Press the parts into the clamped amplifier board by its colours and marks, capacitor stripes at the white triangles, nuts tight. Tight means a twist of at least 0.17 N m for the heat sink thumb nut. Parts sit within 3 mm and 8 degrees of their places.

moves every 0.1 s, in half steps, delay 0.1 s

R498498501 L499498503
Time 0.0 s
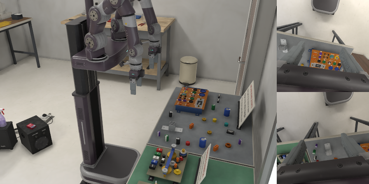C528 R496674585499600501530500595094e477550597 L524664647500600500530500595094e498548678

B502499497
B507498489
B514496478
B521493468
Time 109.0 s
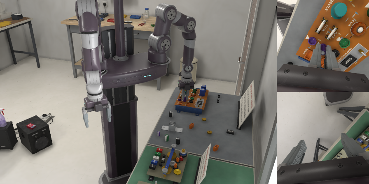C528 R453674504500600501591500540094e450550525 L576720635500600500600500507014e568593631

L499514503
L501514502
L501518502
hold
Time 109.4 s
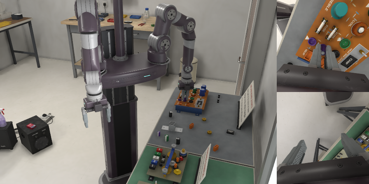C528 R452674504500600501591499540094e450550525 L576720635500600501600500507015e568594631

hold
L500508500
L500502500
hold
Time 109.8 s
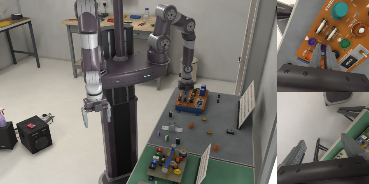C528 R453674504500600501591500540094e450550525 L576721635500600501600500507014e568594631

hold
hold
L498506501
L498512501
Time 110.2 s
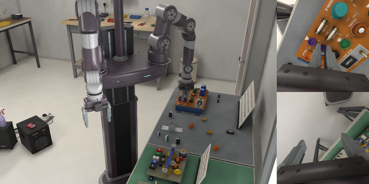C528 R453674504500600501591500540094e450550525 L576721635500600501600500507014e568594631

L500516500
L500520500
L500520500498500501500
L500518500
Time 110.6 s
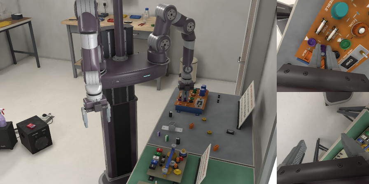C528 R452674504500600501591499540094e450550525 L576721635500600500600500507014e568595631

hold
hold
L500506500500500500500
L498498501
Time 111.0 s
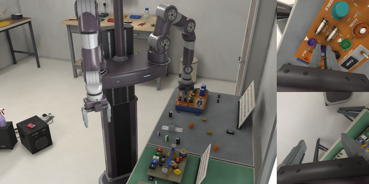C528 R453674504500600501591500540094e450550525 L576722635500600500600500508014e568595631

L498496501
hold
hold
L497498499
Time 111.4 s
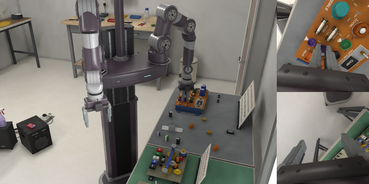C528 R453674504500600501591500540094e450550525 L576722635500600500600500507014e568595631

hold
hold
hold
hold
hold
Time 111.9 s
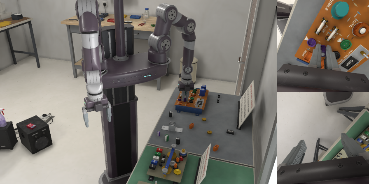C528 R453674504500600501591500540094e450550525 L576722635500600500600500507014e568595631

hold
hold
L497498499500500500524
hold
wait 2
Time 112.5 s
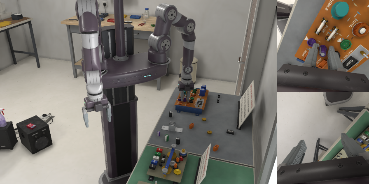C528 R453674504500600501591500540094e450550525 L576722635500600501600500507038e567595631

L500500500
L500492500
L500480500501500502500
L503466491503498501500
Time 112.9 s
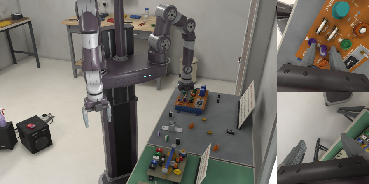C528 R453674504500600501591500540094e450550525 L576720635500600501600500508038e567593630

L510454475503494501500
L516458451503488501500
L524476427502484499500e514478441
L527490409499480498500e523490433
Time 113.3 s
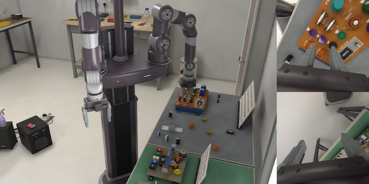C528 R453674504500600501591500540094e450550525 L579712628499600503599500514038e567585620

L530498399499478498500e530496428
Re500500500 L527500394499478498500e529500424
L519500393498478497500e520500420
L512500393496478498500
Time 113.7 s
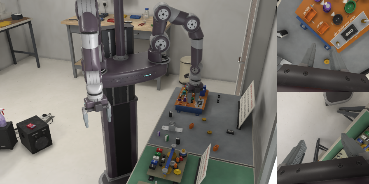C528 R453674504500600501591500540094e450550525 L585711606500600504595499530038e571585603

L505500390496476498500
L496502391496476498500
L484502391496478498500
L472500394494478499500
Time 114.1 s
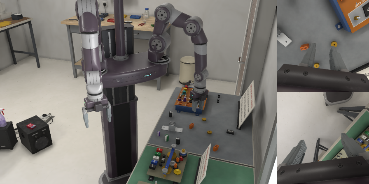C528 R453674504500600501591500540094e450550525 L585711582501600504589497546038e568586586

Re501500502 L460500397494476499500e478502429
L446500406496476498500
L431500416496478500500
L417500427496478500500e449502450
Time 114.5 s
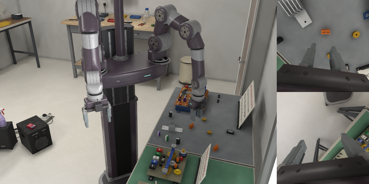C528 R453674504500600501591500540094e450550525 L576711560503600503579496561038e559587573

L408500438496478500500e443500456
L401504450496478500500e439502461
L396512460497476502500e440506458
L399524472496478505500e445518462
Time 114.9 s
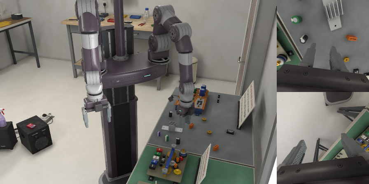C528 R453674504500600501591500540094e450550525 L556712547503600501568497574038e545588564

L409536480496482505500e450530463
Re498502504 L429536489498486504500e458532472
L452526495498490504500e475524480
L474514500498494504500e488514489
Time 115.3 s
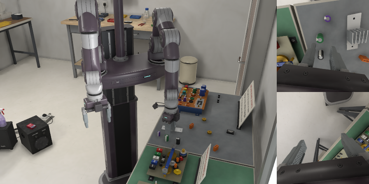C528 R453674504500600501591500540094e449550526 L538719543501600500558499582038e536593559

L489506502
hold
hold
hold
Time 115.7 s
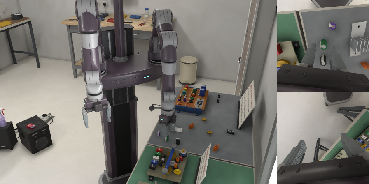C528 R453674504500600501591500540094e449550526 L536720543500600500556500583038e535594558

hold
hold
L501500502
hold
hold
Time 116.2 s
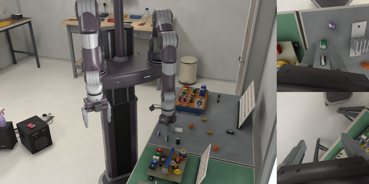C528 R453674504500600501591500540094e449550526 L536720543500600500556500583038e535594558

L499500503
L500508504
L503518505
L502532503
L502540503
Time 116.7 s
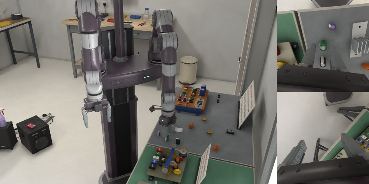C528 R453674504500600501591500540094e449550526 L537724544500600500556500583038e536599557

L499532503
L499518503
hold
hold
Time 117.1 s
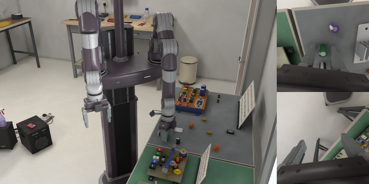C528 R453674504500600501591500540094e449550526 L537730544500600500556500583038e536603556

hold
hold
L500500500500500500462
hold
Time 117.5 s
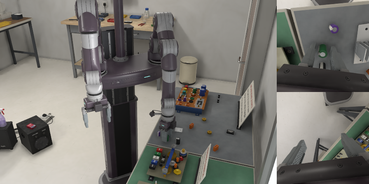C528 R453674504500600501591500540094e449550526 L537730544500600500556500583035e536603556

hold
hold
L499494503
L499484503
L502468503
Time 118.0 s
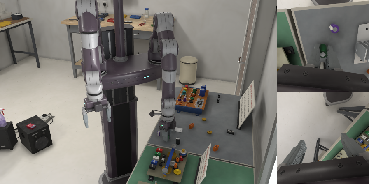C528 R453674504500600501591500540094e449550526 L537729544500600500556500583020e536602556

L503450505
L509438511500504500500
L522432519500510500500
L542438532500516500500
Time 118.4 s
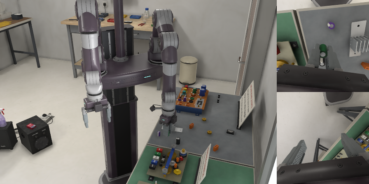C528 R453674504500600501591500540094e449550526 L538718545500600499558501581020e537590561

L561450546500522500500e542454542
L571468559502528499500e552468543
L577484567502532499500
L578496573502532499500e563494543
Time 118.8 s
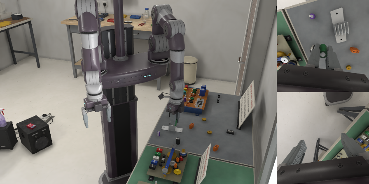C528 R453674504500600501591500540094e450550524 L552708555500600499572501569020e549582569

L575500575502532499500e556500554
L569498581502534499500e556498557
L565498586502534499500
L561498587500534500500
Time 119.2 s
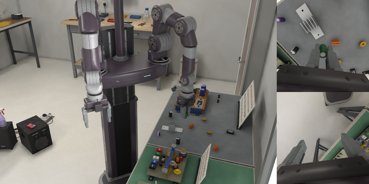C528 R453674504500600501591500540094e450550524 L568708571500600500587500549020e564581579

L559498588500534500500
L555496593502534499500
L548496597503534498500
L541496600503534498500
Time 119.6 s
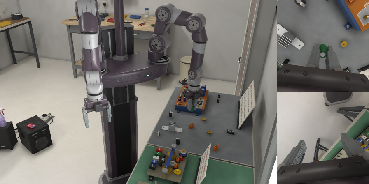C528 R453674504500600501591500540094e450550524 L580708591499600498597501525020e575581596

L535498601504532500500
L531498604504532500500
L525498605503534498500
L516502606502534499500
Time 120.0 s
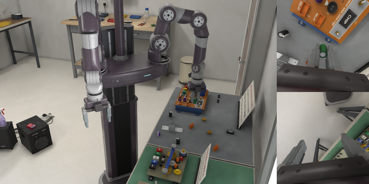C528 R453674504500600501591500540094e450550524 L587708612500600499600500500020e580581615

L510510608503534501500
L506522601504532500500
L503534589504526500500
L501532568503520501500
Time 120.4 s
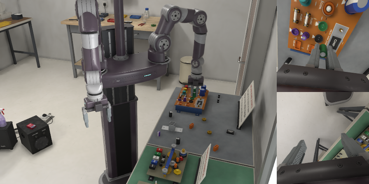C528 R453674504500600501591500540094e450550524 L590712634500600499597500476020e582586633

L500522545502514499500
L499514524502508499500
hold
hold
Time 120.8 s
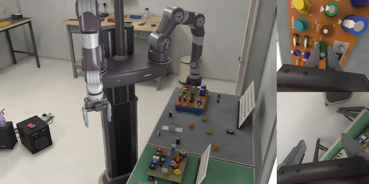C528 R453674504500600501591500540094e450550524 L590717642500600500595500468020e582590638

hold
hold
hold
L497498499
hold
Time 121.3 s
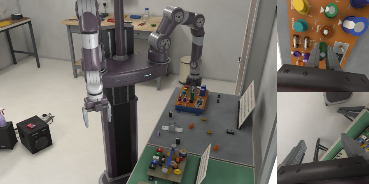C528 R453674504500600501591500540094e450550524 L590717642500600500595500468020e581590638

hold
L499498498
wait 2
L499506498500498500500
L498512497500496500500
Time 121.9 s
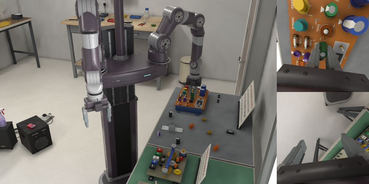C528 R453674504500600501591500540094e450550524 L590717642500600500595500468020e582590638

L498512497
L497508499
L498508501
L498508501
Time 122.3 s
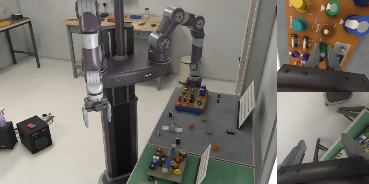C528 R453674504500600501591500540094e450550524 L590720642500600500595500469020e582593638

L500512500
L500516500
L501516502
L500518500
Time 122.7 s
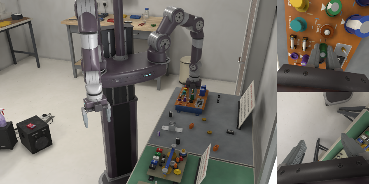C528 R453674504500600501591500540094e450550524 L589721642500600500595500469020e582594638

hold
hold
L500510500
L500504500
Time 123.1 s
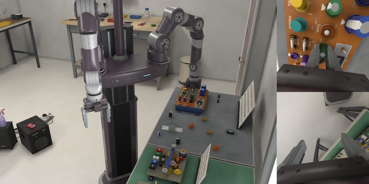C528 R452674504500600501591499540094e450550524 L589721642500600500595500469020e581594638

L500502500
hold
hold
L500498500500500500500
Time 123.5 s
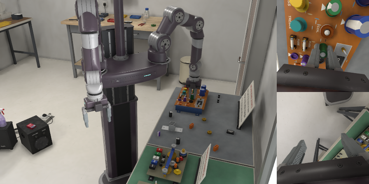C528 R453674504500600501591500540094e450550524 L589721642500600500595500469020e581594638

hold
hold
hold
L497498499
hold
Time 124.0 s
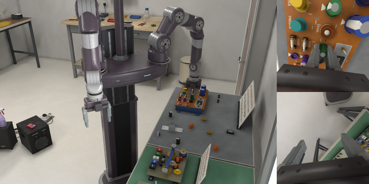C528 R453674504500600501591500540094e450550524 L589721642500600500595500469020e581594637

hold
hold
L499498498500500500522
hold
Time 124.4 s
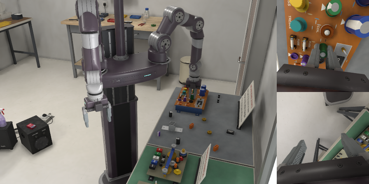C528 R453674504500600501591500540094e450550524 L589721642500600500595500469022e581594637

hold
hold
L498498501
L498490501501500502500
L498480501
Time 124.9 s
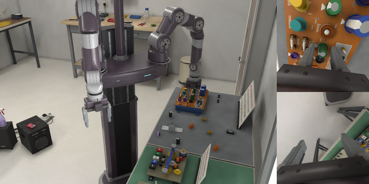C528 R453674504500600501591500540094e450550524 L589721641500600500595500469042e581593637

L500462500504500502500
L502450496504498502500
L507454481501490502500
L515466464500482500500
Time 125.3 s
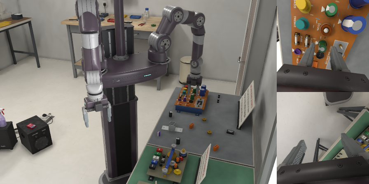C528 R453674504500600501591500540094e450550524 L590712641499600503596502471042e582584635

L526482445501472497500
L534494428501464497500
L540500415499458498500
L543500408499454498500
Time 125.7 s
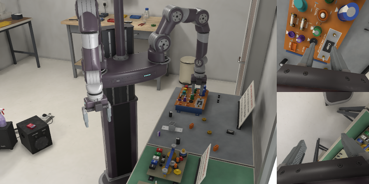C528 R453674504500600501591500540094e450550524 L597709628499600503600501494042e588582621

L543502408498452497500
L543504408500454496500
L543508408498454497500
L543514408498452497500
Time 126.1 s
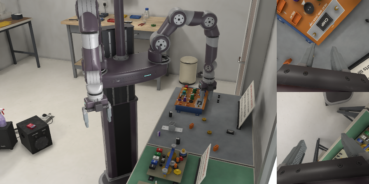C528 R453674504500600501591500540094e450550524 L606710607500600504596499529042e595583604

L543524408498452497500
L545530407498454497500
L543536408498454497500
L543540408498454497500
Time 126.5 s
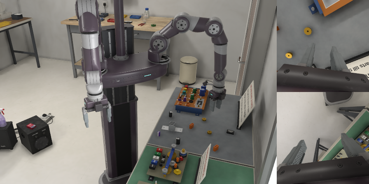C528 R453674504500600501591500540094e450550524 L616715587500600504579498561042e598592589

L543538408496454498500
L542534411494454499500
L537528421494460499500
L531522437496468498500
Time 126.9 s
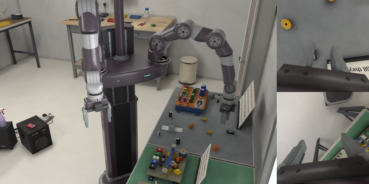C528 R453674504500600501591500540094e450550525 L625724567500600502554498584042e598604578

L521514458496478498500
L511506474496486500500
hold
L501500497499498498500
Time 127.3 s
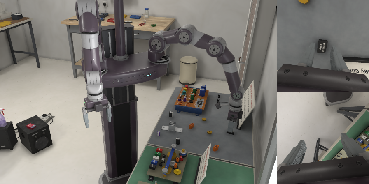C528 R453674504500600501591500540094e450550525 L629726558499600500541500591042e598609575

hold
hold
hold
hold
L498496504
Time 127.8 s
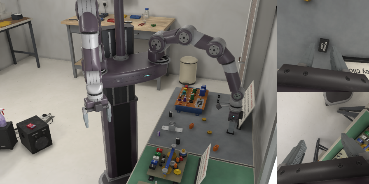C528 R453674504500600501591500540094e450550524 L629727558500600500541500591042e598609575

hold
hold
L498500501
L498508501
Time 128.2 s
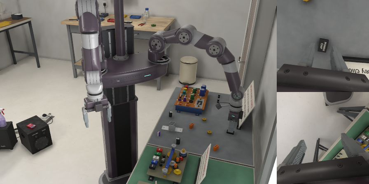C528 R453674504500600501591500540094e450550525 L629727558500600500541500591042e598609575

L497516502
L498518501
L498516501
L498508501500502500500
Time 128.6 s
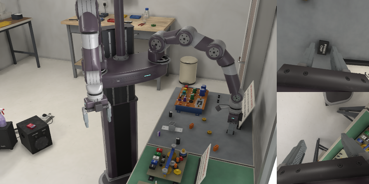C528 R453674504500600501591500540094e450550525 L629731559500600500541500591042e598613575

hold
L498498501
hold
L498498501499500498460
L498498501499500498460
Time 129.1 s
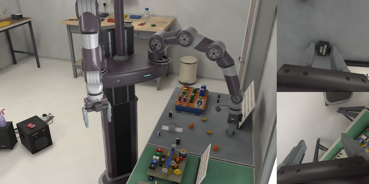C528 R453674504500600501591500540094e450550525 L629731559500600500541500591042e598613575

L498498501500500500460
L497498502500500500490
L497496502500500500490
L498488501500500500490
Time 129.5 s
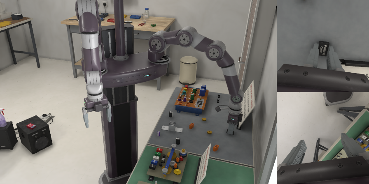C528 R453674504500600501591500540094e450550524 L629731559500600500541500591025e598613575

L498478504
L491460513500506500500
L486442526500516500500
L479432545500528500500
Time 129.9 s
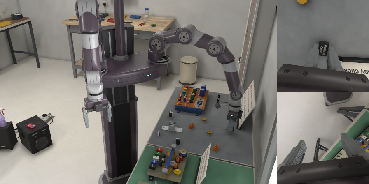C528 R453674504500600501591500540094e450550525 L628723561501600499547500589025e598604577

L469430563501538502500
L463434576501546502500
L460442585501552502500
L458458589501554502500
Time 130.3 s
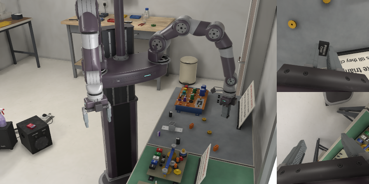C528 R453674504500600501591500540094e450550524 L621709577501600499573500568025e596587587

L458476589503554501500
L458490589503554501500
L458496589501554502500
L458498589500556500500
